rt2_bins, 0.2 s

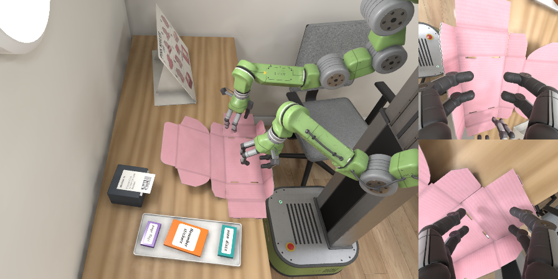R 461 -208 57, 0 0 -100, -59 -81 0, 76, tips 18 -46 147, 18 46 147, -18 46 147, -18 -46 147. L 434 30 104, 31 -1 -95, 95 -2 31, 45, tips 18 31 131, 18 -30 131, -18 -30 131, -18 30 131. Base. Camera 667 608 976, -7 -61 -79, -100 5 5

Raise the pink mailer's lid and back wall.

0 125 108 127 129 128 58 102 128 128 128 128 128 128 128 128 128 128 128 128 163 136 127 128 138 128 163 128 128 128 128 128 128 128 128 128 128 128 128 128 128 128
